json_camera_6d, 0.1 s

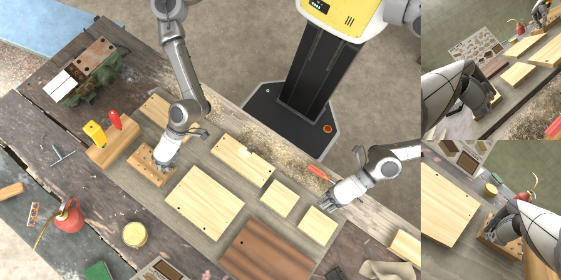R -138 86 1262, -2 40 92, -62 71 -33, 0, tips 17 41 135, 26 57 135, 7 58 136, -11 43 71. L 362 201 1208, -34 49 81, 75 -39 54, 0, tips 23 -48 87, 19 -51 134, 7 -47 80, -10 -43 71. Base. Camera 2055, 2 -40 -92
{"right": {"position": [-0.138, 0.086, 1.262], "rotation": [0.785, 0.576, -0.230, -0.619, 0.714, -0.327], "gripper": 0.000, "thumb": [0.017, 0.041, 0.135], "index": [0.026, 0.057, 0.135], "middle": [0.007, 0.058, 0.136], "ring": [-0.011, 0.043, 0.071]}, "left": {"position": [0.362, 0.201, 1.208], "rotation": [-0.575, -0.784, 0.233, 0.746, -0.386, 0.542], "gripper": 0.000, "thumb": [0.023, -0.048, 0.087], "index": [0.019, -0.051, 0.134], "middle": [0.007, -0.047, 0.080], "ring": [-0.010, -0.043, 0.071]}, "base": [0.000, 0.000, 0.000]}

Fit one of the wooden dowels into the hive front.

{"right": {"position": [-0.135, 0.080, 1.247], "rotation": [0.787, 0.573, -0.228, -0.616, 0.716, -0.328], "gripper": 0.000, "thumb": [0.017, 0.045, 0.134], "index": [0.025, 0.054, 0.135], "middle": [0.007, 0.055, 0.135], "ring": [-0.011, 0.043, 0.069]}, "left": {"position": [0.362, 0.201, 1.208], "rotation": [-0.575, -0.784, 0.233, 0.746, -0.386, 0.542], "gripper": 0.000, "thumb": [0.023, -0.048, 0.087], "index": [0.019, -0.052, 0.135], "middle": [0.007, -0.047, 0.080], "ring": [-0.010, -0.043, 0.071]}, "base": [0.000, 0.000, 0.000]}
